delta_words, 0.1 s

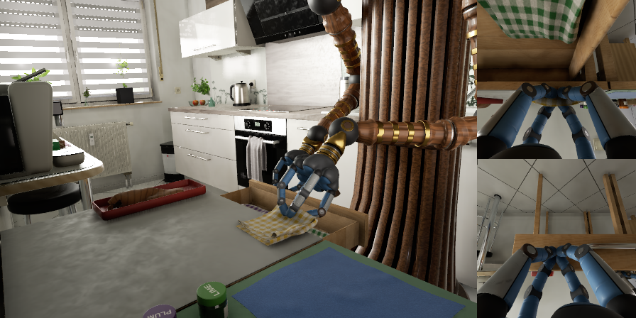R 141 394 1195, -61 64 -46, 6 -54 -84, 4, tips 0 -12 178, 13 0 178, 0 11 178, -13 0 178. L 113 321 771, -61 65 -46, 79 54 -30, 8, tips 0 15 175, 12 2 174, -2 -12 174, -12 -1 174. Base. Camera 1100, -1 22 98, 100 5 0

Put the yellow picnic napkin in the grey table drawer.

R right 0 close 4t500501499i497500499m500497498r503500499 L up 3 tipaway 1 close 8t500495498i491498495m501509495r509501495 B500500500
